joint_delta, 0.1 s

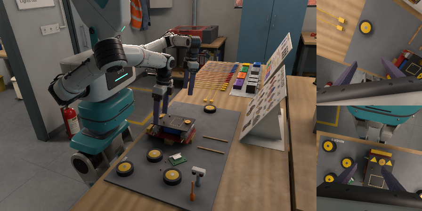R joints 123 8 -111 103 -53 72 79, 332 9 143, -12 -3 -99, -5 100 -3, 94. L joints 114 71 -102 117 109 -96 -100, 360 307 157, -9 -9 -99, 56 -83 3, 94. Torso joints 369. Base. Camera 732 -789 658, -41 79 -46, 90 43 -5

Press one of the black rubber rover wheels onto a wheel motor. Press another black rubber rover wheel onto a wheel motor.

R461525510470483564315503 L502510473468509528603500 B500500500
